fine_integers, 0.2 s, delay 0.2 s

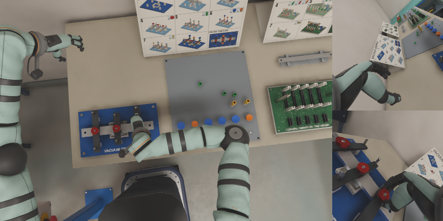R 433 -28 59, 0 1 -100, 100 9 0, 18, tips 3 24 103, 21 54 105, 6 55 104. L 662 123 296, 0 0 -100, -49 87 0, 50, tips 13 -8 105, 20 -71 106, 5 -71 106. Base. Camera 308 -125 1042, 17 -2 -99, -15 -99 0
43272,-2821,5916,-21213,-23133,-104,1786,326,2394,10306,2099,5365,10491,567,5516,10423,66180,12320,29584,-7926,30368,-10,4999,1263,-806,10463,2034,-7063,10551,541,-7068,10565,0,0,0

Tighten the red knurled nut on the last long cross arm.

43277,-2950,5964,-23659,-20667,-54,22,2190,4231,9697,1799,4465,10191,444,5031,10212,66180,12130,29599,-7926,30366,1,5002,1267,-783,10464,2032,-7118,10550,539,-7121,10566,3,-20,-7
